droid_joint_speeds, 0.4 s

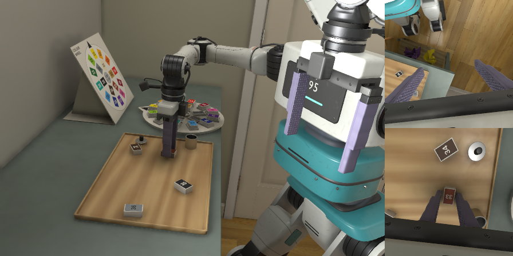R joints 79 64 -79 120 -93 93 94, 388 -275 28, 0 0 -100, -62 -78 0, 37. L joints 141 52 -101 114 -49 105 -116, 319 222 285, 0 0 -100, 0 100 0, 128. Torso joints 271. Base. Camera 760 633 551, -40 -82 -41, -91 40 8

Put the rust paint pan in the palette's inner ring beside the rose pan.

[-0.01, 0.00, 0.00, 0.00, -0.01, 0.00, -0.02, 0.83, 0.00, 0.00, 0.00, 0.00, 0.00, 0.00, 0.00, 0.00, 0.000, 0.000, 0.000, 0.000]
